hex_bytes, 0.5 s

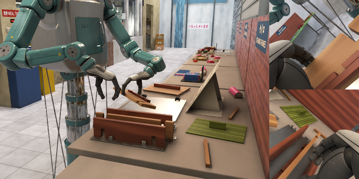R -106 286 1021, 9 99 11, 97 -6 -22, 33, tips 15 23 124, 21 71 125, 4 71 125. L -17 362 1326, -26 95 -19, 85 32 43, 77, tips 15 -2 125, 21 -93 126, 4 -94 125. Base. Camera 456, 0 25 97, 100 0 0

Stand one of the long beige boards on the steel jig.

98C88B72A6A19B5437A6A8008008008008008008008008004CB47D5CBB4F68A5395BA800800800800800800800800800800800800
